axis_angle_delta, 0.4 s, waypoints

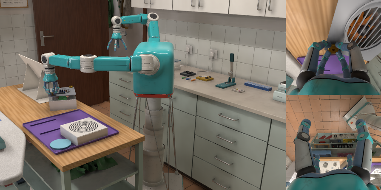R 326 -419 288, 0 0 -100, 0 100 0, 126, tips 0 -73 123, 72 0 123, 0 72 123, -72 0 123. L 625 220 114, 0 1 -100, -9 -100 -1, 20, tips 0 17 123, 16 0 123, 0 -17 123, -17 0 123. Base. Camera -89 1948 710, 8 -94 -32, -100 -9 1

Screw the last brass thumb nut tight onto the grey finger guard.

right position: 0.0 0.0 0.0; index: 0.0 0.0 0.0; ring: 0.0 0.0 0.0
left position: 0.0 0.0 0.0; rotation: -0.01 0.01 -1.00 51.2; gripper: 0.6; thumb: 0.0 -0.9 -0.4; index: -1.3 0.0 -0.7; middle: 0.0 1.2 -0.6; ring: 1.4 0.0 -0.7
base: 0.0 0.0 0.0
